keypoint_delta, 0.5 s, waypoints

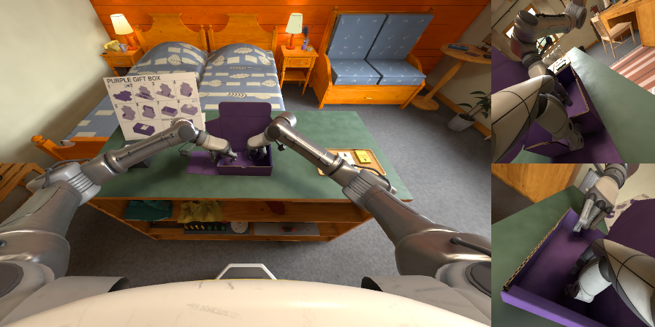R 44 610 492, 3 100 0, -99 3 11, 13, tips 15 30 134, 16 71 135, 7 47 80, -11 43 71. L -91 581 449, 17 99 0, -99 17 -1, 25, tips 15 -22 122, 17 -79 124, 6 -47 80, -11 -44 72. Base. Head 0 52. Camera 629, 0 80 61, 100 0 0

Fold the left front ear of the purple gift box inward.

R499512500513499498494501501t500500500i497520502m500500500r500500500 L535501482504500501495501501t500498500i500500500m500500500r500500500 B500500500
